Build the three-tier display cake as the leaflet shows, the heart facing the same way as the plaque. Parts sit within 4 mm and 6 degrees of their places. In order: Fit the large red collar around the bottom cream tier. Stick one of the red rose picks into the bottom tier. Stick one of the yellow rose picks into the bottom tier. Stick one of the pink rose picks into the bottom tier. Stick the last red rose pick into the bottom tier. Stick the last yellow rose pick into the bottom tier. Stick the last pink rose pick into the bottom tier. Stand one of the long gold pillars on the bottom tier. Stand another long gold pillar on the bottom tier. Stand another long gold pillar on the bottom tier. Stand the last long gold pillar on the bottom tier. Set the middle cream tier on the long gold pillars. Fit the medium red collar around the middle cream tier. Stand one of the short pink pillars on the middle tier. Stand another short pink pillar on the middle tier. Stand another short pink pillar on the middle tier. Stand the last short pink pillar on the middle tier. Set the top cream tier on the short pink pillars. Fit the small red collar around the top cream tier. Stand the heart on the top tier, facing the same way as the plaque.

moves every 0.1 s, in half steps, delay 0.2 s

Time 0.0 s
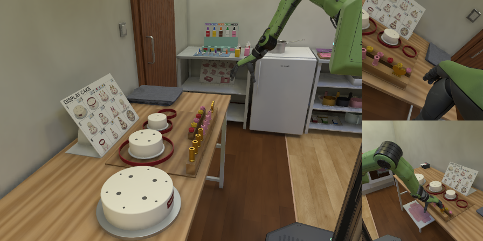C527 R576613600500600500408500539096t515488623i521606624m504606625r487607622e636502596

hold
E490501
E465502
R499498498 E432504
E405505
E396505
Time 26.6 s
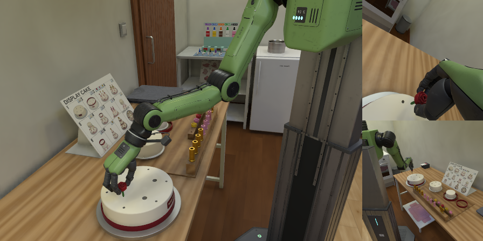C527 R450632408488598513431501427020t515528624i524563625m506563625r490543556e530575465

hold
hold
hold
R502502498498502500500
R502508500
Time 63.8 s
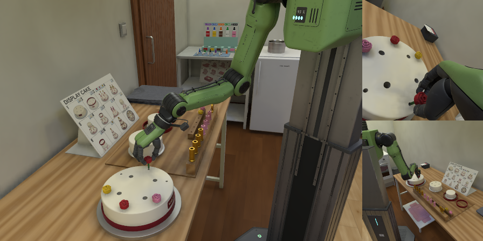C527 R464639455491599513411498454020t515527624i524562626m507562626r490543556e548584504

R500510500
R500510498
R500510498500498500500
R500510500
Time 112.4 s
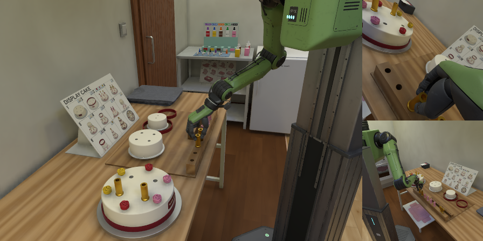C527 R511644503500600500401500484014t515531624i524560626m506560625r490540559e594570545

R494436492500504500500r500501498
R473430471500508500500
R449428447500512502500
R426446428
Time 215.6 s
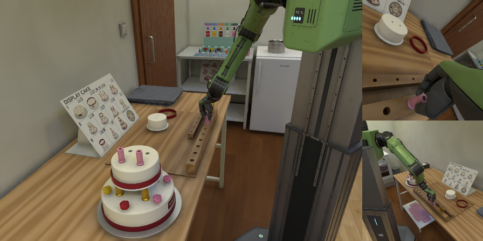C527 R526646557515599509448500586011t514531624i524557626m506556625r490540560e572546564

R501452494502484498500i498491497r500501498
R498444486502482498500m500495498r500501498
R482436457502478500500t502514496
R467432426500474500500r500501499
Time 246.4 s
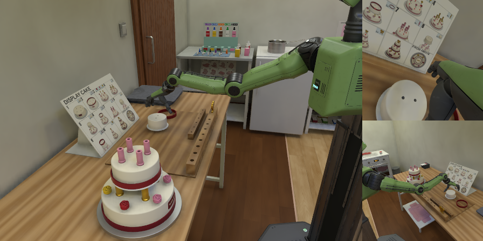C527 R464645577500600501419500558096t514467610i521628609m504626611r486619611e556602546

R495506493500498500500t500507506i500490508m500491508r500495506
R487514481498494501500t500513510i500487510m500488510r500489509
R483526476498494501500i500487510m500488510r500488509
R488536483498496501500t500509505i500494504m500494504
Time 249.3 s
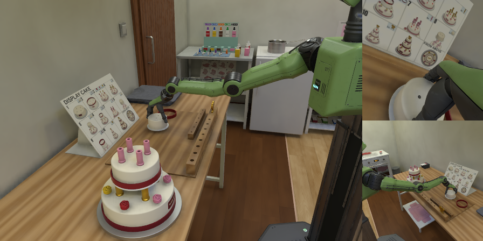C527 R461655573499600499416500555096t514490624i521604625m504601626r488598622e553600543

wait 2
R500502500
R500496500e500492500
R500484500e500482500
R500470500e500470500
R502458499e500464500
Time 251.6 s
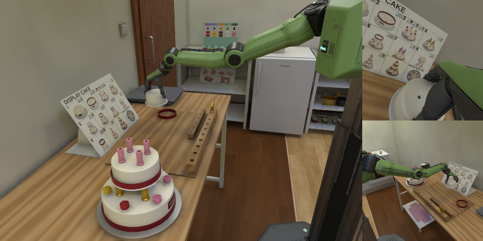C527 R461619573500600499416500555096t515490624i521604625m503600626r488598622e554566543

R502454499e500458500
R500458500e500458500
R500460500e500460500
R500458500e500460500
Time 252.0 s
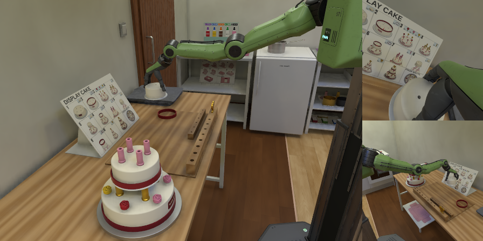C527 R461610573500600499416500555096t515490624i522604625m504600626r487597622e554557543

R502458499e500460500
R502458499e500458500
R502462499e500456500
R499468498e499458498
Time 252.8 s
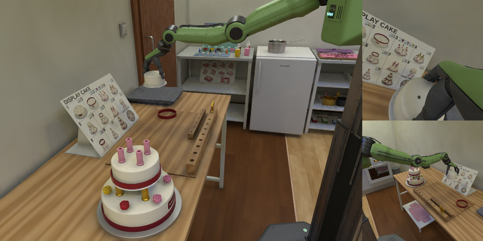C527 R461595572499600499416500555096t515490624i522604625m504600626r487597622e553541543

hold
R518494521500510500500
R538492541500520500500
R555492559500528500500
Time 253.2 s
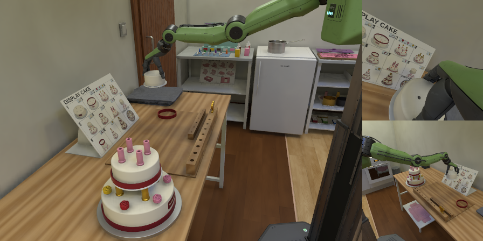C527 R461595573500600499416500555096t514489623i521603625m504599626r488597621e553540543

R564492566500532500500
R569492566500534500500
R568492563500534500500
R567492556499536498500
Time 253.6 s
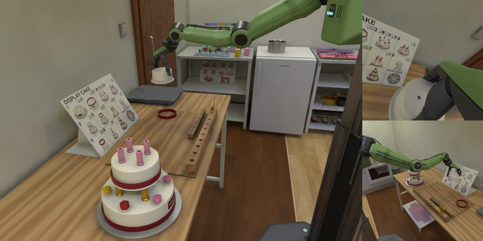C527 R471594584499600499428500569096t515489623i521603625m504599626r488597621e562548550

R567492554499536498500
R565492551502534499500
R565492549502534499500
R561492546502536499500
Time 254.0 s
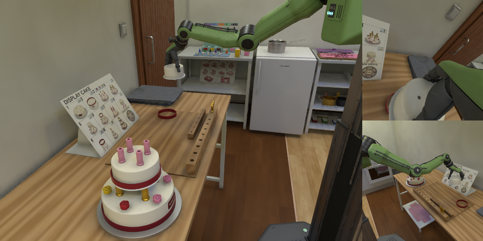C527 R485593596499600499449500586096t515489623i521603625m504599626r488597621e571553559

R558492543502536499500
R556494537501536497500
R553494534501534497500
R548494532502532499500
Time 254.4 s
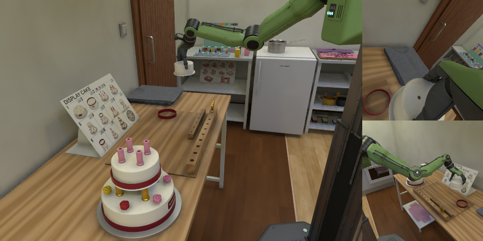C527 R498592606499600500473499596096t515489623i521603625m504599626r488597621e578554565

R541494530500530500500
R532496523500524500500
R523496515500518500500
R513496506i497476504m501486500
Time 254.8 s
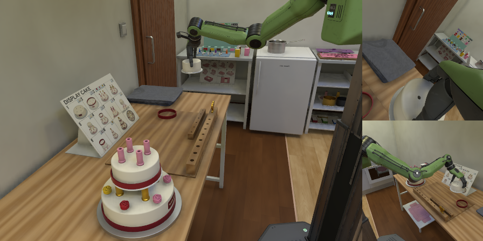C527 R508591613499600501497499600096t515489623i521603625m504599626r488597621e581552569

hold
R504498499500500500500
hold
hold
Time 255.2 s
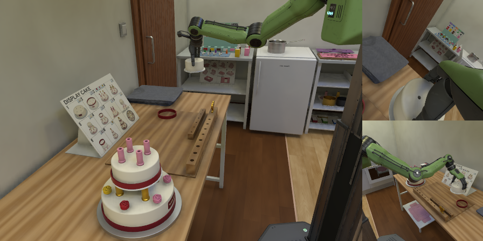C527 R511590616499600501505499600096t515489623i520603625m504599626r488597621e582552571

R500498500500500500500
B500500505
B500500513
B500500524
R499498496 B500500533
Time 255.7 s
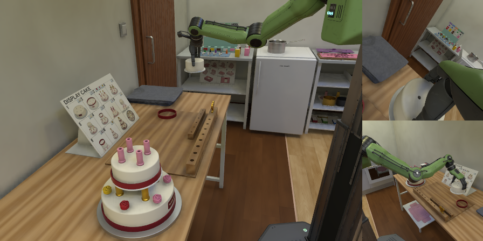C527 R511591615500600501505499600096t515489623i520603625m504599626r488597621e582552570

R498498494 B500500542
Rt501545503i499476504r499500500 B500500550
R499498496 B500500557
B500500563
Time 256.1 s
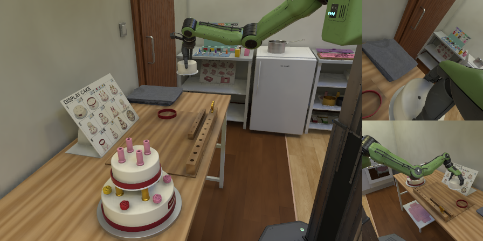C527 R499591602499600501496499600096t515489623i520603625m504599626r488597621e573552564

B500500570
B500500575
B500500578
R500496496 B500500580
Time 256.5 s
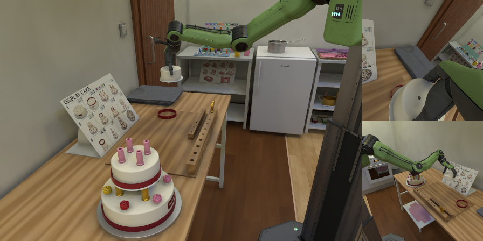C527 R477591573499600501477499597096t514488623i520602625m504599626r487597621e558552549

R500496498500500500500 B500500582
R504498500 B501500585
B500500584
B499500580
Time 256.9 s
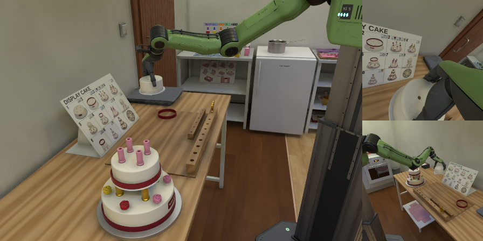C527 R458591529499600501455499589096t514488623i521602625m504599626r487597621e543552527

B499500576
B500500573
B500500569
R495504482 B501500562
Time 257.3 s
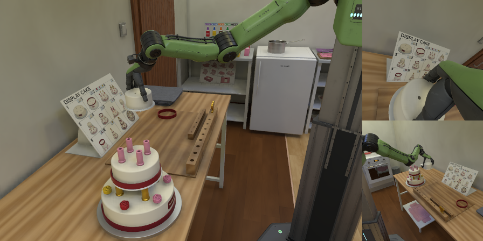C527 R453589486498600500435499576096t514488623i521602625m504599626r487597621e534552501

B501500554
B500500546
R512490503 B499500538
B499500529
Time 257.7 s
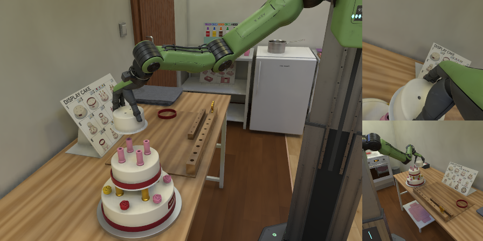C527 R452591447499600500422499563096t514488623i521602625m504599626r487597621e532553480

B500500520
B500500509
R493504502
hold
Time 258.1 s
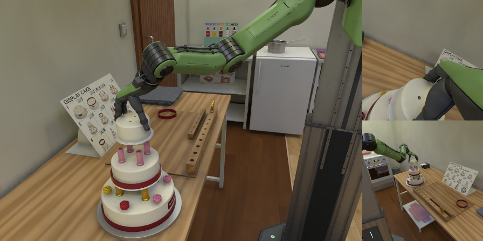C527 R457590430498600500417499555096t514488623i521602625m504599626r487597621e531552469

hold
hold
hold
hold
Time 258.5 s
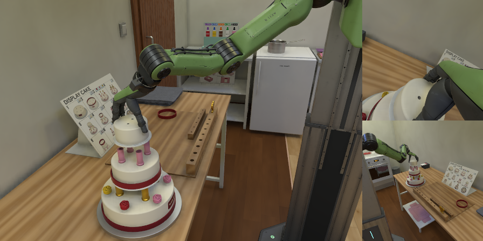C527 R457590430498600500417499555096t514488623i521602625m504599626r487597621e531552468

hold
hold
R506496499
R505504497499500502500
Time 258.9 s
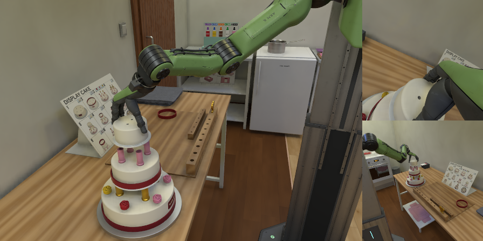C527 R456591430499600500417499555096t514488623i521602625m504599626r487597621e531552468

R504512495497500503500
R504510495497500503500
hold
hold
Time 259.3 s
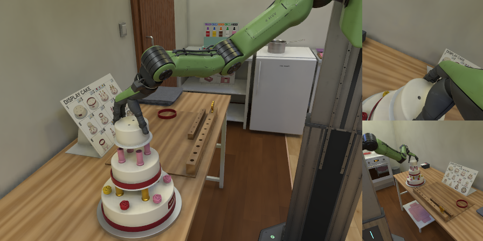C527 R457592430498600499417498555096t514488623i521602625m504599626r487597621e532553469

hold
R500500500
R497504500
R497508500
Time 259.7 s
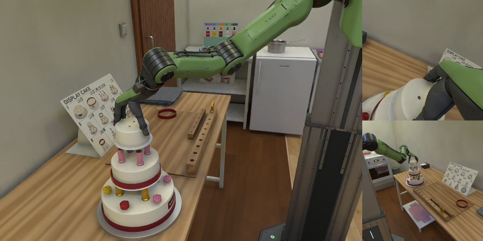C527 R457592429497600499417498555096t514489623i521602625m504599626r487597621e532553469

R497508500498500499500
R500508500
R500508500
R502510501
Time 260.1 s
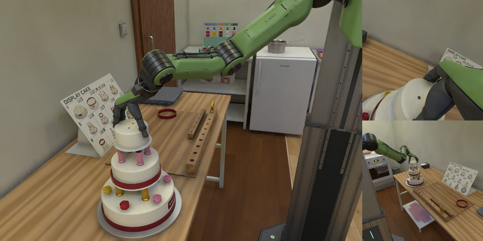C527 R457594429497600498417499555096t514489623i521602625m504599626r487597621e532553469

R499510502
R499508502
hold
R500500500
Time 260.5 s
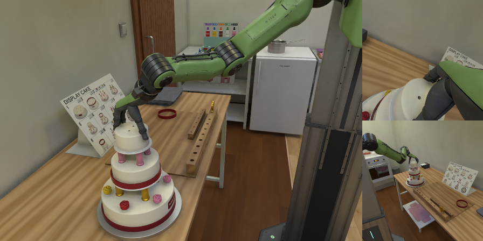C527 R457597429498600498416499555096t514489623i521602625m504599626r487597621e533554469

hold
hold
hold
R499498502
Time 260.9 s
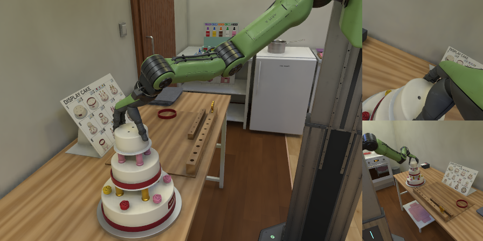C527 R456597429498600498416499555096t514488623i521602625m504599626r487597621e533554469

R496498502
hold
hold
hold
hold
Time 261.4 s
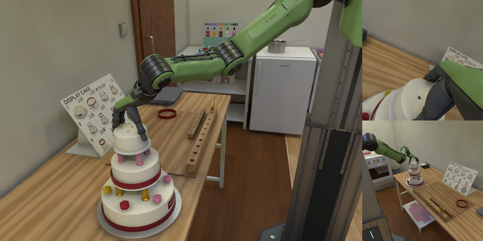C527 R456597430498600498416499555096t514488623i521602625m504599626r487597621e532553468

hold
hold
hold
hold
hold
hold
hold
Rt502546503i499478504m501485500r501500500
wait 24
Rt503546503i498479503
hold
hold
hold
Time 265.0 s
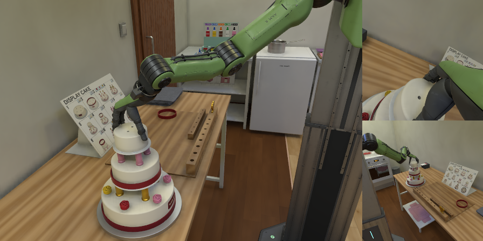C527 R456597430498600498416499555096t514489623i521602625m504599626r488597621e532553468

Rt502534504i499484503m501489500
Rt500511503i500495502m500496500
R500498500t500499500i500501500m500501500r500501500
R500496500t500498499i500503499m500502500r500503500
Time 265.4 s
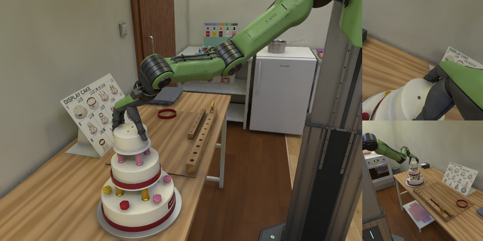C527 R456597430498600498416499555096t515488623i520603625m504599626r488597621e532553468

Rt500498498i500504498m500504500r500504500
R500496500t500497498i500505498m500504500r500505500
R500496500t500491494i500515492m500516493r500519493
R500494500500502500500t500491495i500512494r500517493
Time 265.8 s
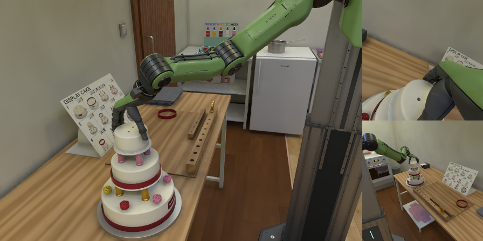C527 R456596430498600498416499555096t515485621i521604625m503602626r488601622e532553468

R500476500500504500500t498494496i500511493m501511493
R497458503500508500500t500498498i501507495r500504498
R489458519501516498500m500502499
R482470537503520497500t501500500i500502498m500501500
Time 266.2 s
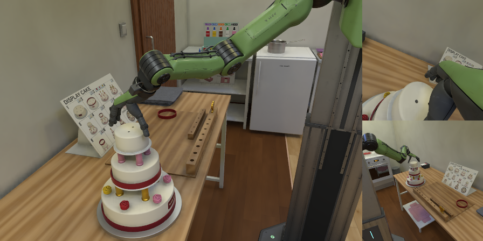C527 R455593430497600498418499557096t514476616i520615620m504617619r488618615e532553468

R480484543503520497500
R482498537503516497500
R489502522
hold
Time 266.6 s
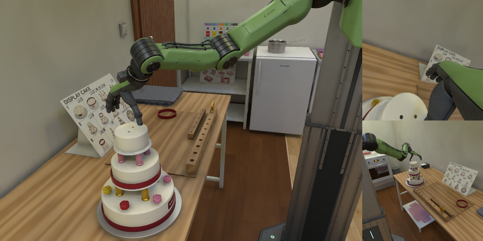C527 R452588437499600499426500567096t515476616i521618617m504618618r487619615e529548468

hold
hold
hold
hold
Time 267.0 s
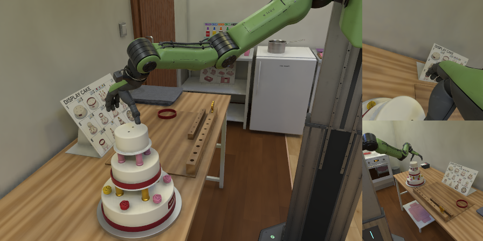C527 R451588439500600500427500569096t515476616i521618617m504618618r487619615e528547468

B500500506
B500500515
B500500528
B500500539
R503500494 B500500549
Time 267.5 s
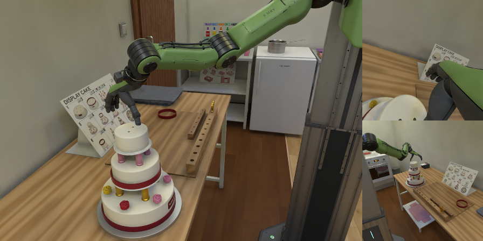C527 R451588436500600500426500568096t515476616i521618617m504618618r487619615e528547466

B500500557
B500500564
B500500570
B500500576
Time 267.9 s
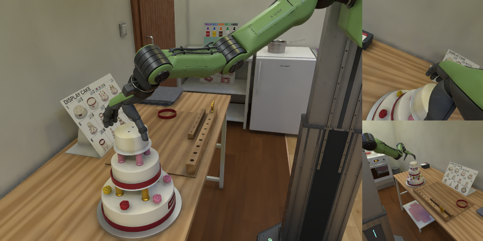C527 R459588409500600500418500557096t515476616i521618617m504618618r487619615e531547450

R503498498500500500500 B500500579
B500500580
B500500580
B500500578
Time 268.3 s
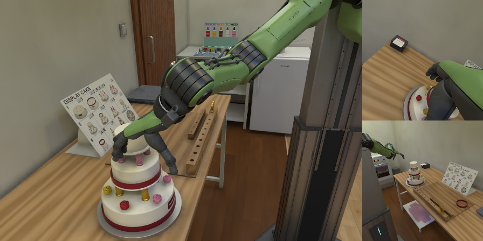C527 R478588369500600500407500537096t515476616i521618617m504618618r487619615e539547425

R501500502 B500500575
B500500571
B500500564
B500500554
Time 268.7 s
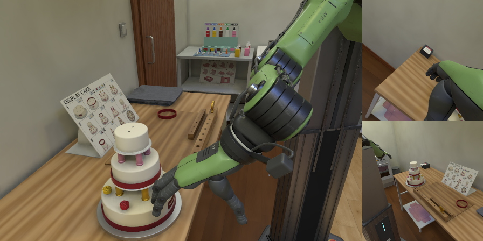C527 R506588332500600500401500515096t515476616i521618617m504618618r487619615e553547402

R517490505 B500500546
R506500499 B500500536
B500500526
B500500514
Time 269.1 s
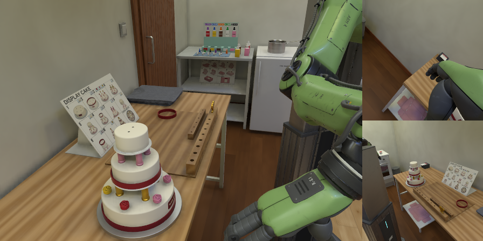C527 R534587313500600499400500498096t515476616i521618617m504618618r487619615e567548388

R476508499500502498500 B497500506
B486500502
B470500501
B457500500
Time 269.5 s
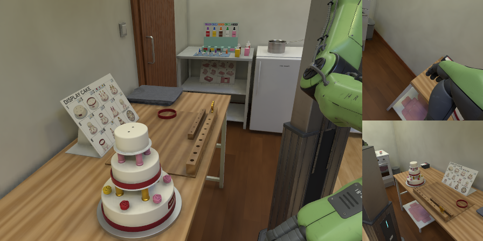C527 R540587308500600500400500494096t515476616i521618617m504618618r487619615e571547384

B451500498
B452500498
R494500502 B462500498
B478500498
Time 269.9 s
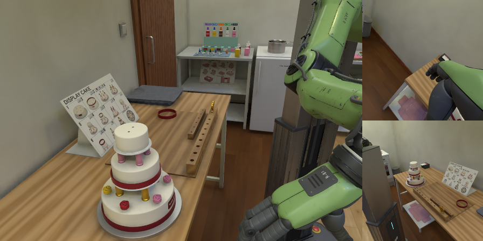C527 R536588322500600500400500494096t515476616i521618617m504618618r487619615e565547398

B493500498
B501500494
B502500488
B501500480
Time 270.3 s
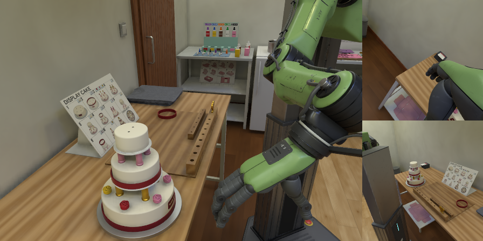C527 R529588333500600499400500494096t515476616i521618617m504618618r487619615e561547409

B499500473
B499500466
R498500500 B500500461
B500500455
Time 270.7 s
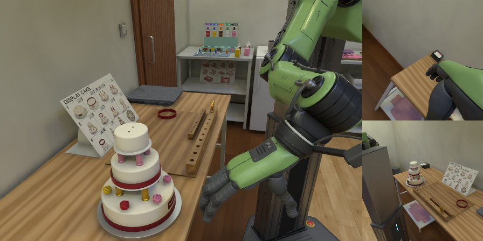C527 R521588338500600500400500499096t515476616i521618617m504618618r487619615e556547413

B500500450
B500500444
B500500440
R499500502 B500500435
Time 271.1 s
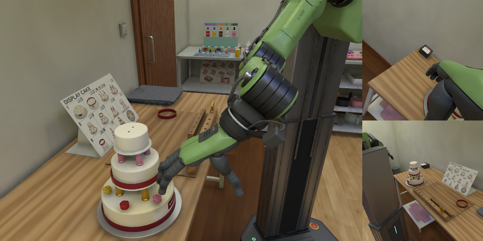C527 R501588354500600500401500512096t515476616i521618617m504618618r487619615e545547424

B500500431
B500500426
B500500422
R499498503 B500500421
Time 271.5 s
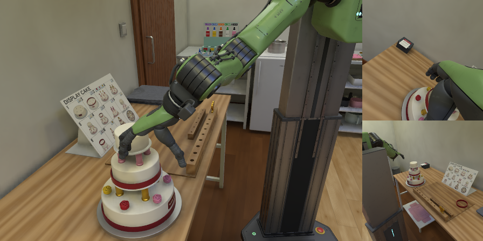C527 R476588383500600500405500531096t515476616i521618617m504618618r487619615e533547442

B500500417
B500500414
B500500414
R523488501500500503500 B500500414
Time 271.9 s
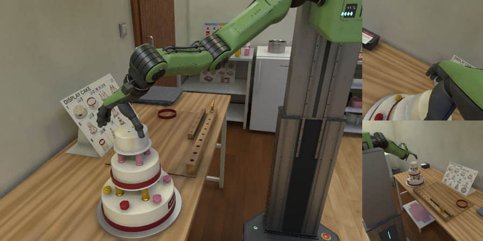C527 R450589423500600500415500552096t515476616i521618617m504618618r487619615e522547468

B500500414
B500500414
B500500414
R486508510 B500500415
